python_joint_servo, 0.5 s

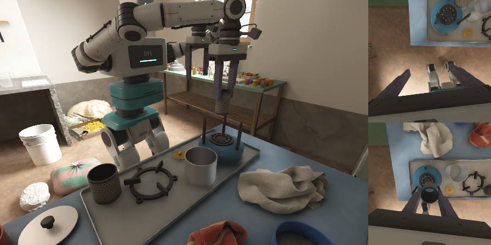R joints 113 -3 -110 42 -59 95 -119, 569 -21 250, 0 0 -100, -33 -95 0, 49. L joints 112 37 -80 113 116 -103 82, 350 127 278, 0 0 -100, 0 -100 0, 128. Torso joints 333. Camera 834 -571 422, -57 70 -43, 78 63 0
right.servo_j([1.981, -0.047, -1.913, 0.731, -1.030, 1.651, -2.080])
right.gripper.move(0.049)
left.servo_j([1.958, 0.640, -1.396, 1.980, 2.029, -1.805, 1.423])
left.gripper.move(0.128)
torso.move(0.333)

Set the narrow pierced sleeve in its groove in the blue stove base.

right.servo_j([1.959, -0.095, -1.910, 0.677, -1.038, 1.646, -2.082])
right.gripper.move(0.039)
left.servo_j([1.957, 0.641, -1.395, 1.981, 2.029, -1.804, 1.422])
